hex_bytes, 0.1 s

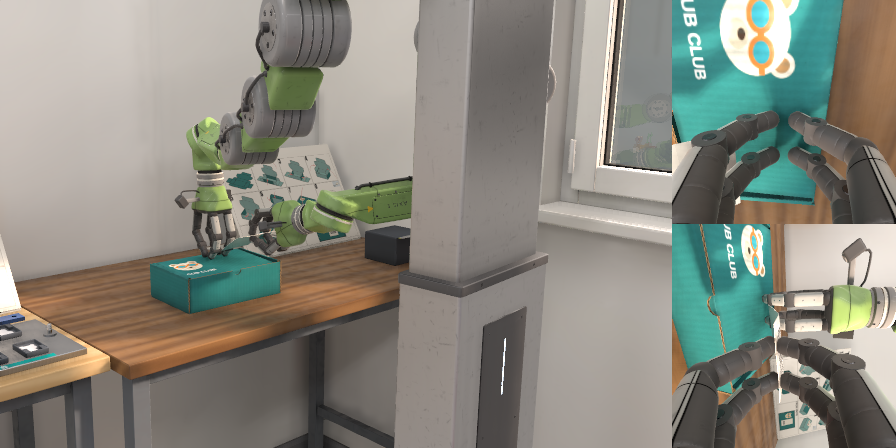R -155 369 1639, -63 33 70, -21 -95 25, 0, tips 19 -12 144, 18 1 143, -18 2 143, -18 -10 145. L -265 433 1721, 5 100 -3, -67 6 74, 7, tips 19 11 146, 18 -12 147, -18 -11 146, -18 12 146. Base. Camera 1324, 0 21 98, 100 -2 0

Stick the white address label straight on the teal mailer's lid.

7FB7FD80C800800800FFF800800800800800800800800800800800800800800800800800800DDC800800800800800800800800800800800800800800800
